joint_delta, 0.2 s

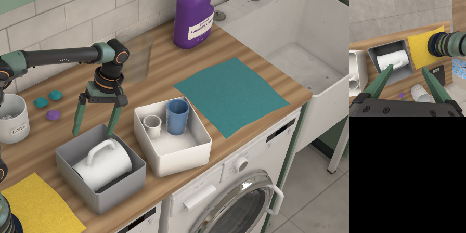R joints 49 7 103 87 -73, 211 -239 244, -20 22 -95, -39 88 29, 80. Camera -771 -424 1332, 70 -1 -72, 6 -100 7

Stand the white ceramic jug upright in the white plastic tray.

R487662386598756500
